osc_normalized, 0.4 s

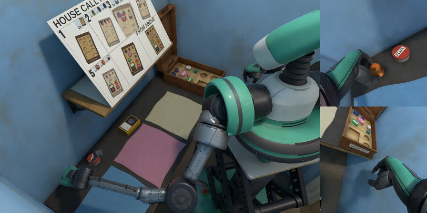R 385 -149 120, 5 -13 -99, 94 35 0, 11, tips 15 28 125, 15 66 126, 6 43 74, -10 40 66, -21 39 60. L 101 764 34, 9 -2 -100, -62 -78 -4, 24, tips 15 -19 124, 14 -73 125, 6 -44 67, -10 -40 59, -21 -40 54. Base. Camera -332 497 912, 64 -14 -76, -24 -97 -3

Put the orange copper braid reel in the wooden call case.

[0.000, 0.000, 0.000, 0.000, 0.000, 0.000, 0.76, 0.000, 0.000, 0.000, 0.000, 0.000, 0.000, 0.000, 0.000, 0.000, 0.000, 0.000, 0.000, 0.000, 0.000, 0.000, 0.036, -0.107, 0.250, -0.002, 0.006, -0.007, 0.81, 0.000, 0.000, 0.000, 0.000, 0.000, 0.000, 0.000, -0.004, -0.024, 0.000, -0.005, -0.008, -0.003, -0.008, -0.014, 0.000, 0.000, 0.000]
